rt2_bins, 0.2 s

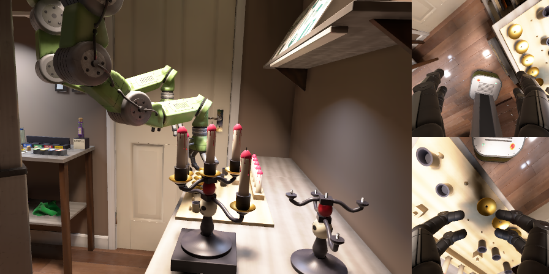R 499 -127 895, 3 -1 -100, -8 100 -1, 49, tips 18 -33 132, 18 32 131, -18 32 131, -18 -32 131. L 546 181 1011, 0 0 -100, 17 -99 0, 126, tips 18 74 147, 18 -74 147, -18 -74 147, -18 74 147. Base. Camera -173 -928 1217, 65 74 -17, 76 -65 4

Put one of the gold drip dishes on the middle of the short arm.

0 136 159 113 127 132 164 157 128 128 128 128 128 128 128 128 128 128 128 128 128 128 128 128 128 128 0 128 128 128 128 128 128 128 128 128 128 128 128 128 128 128
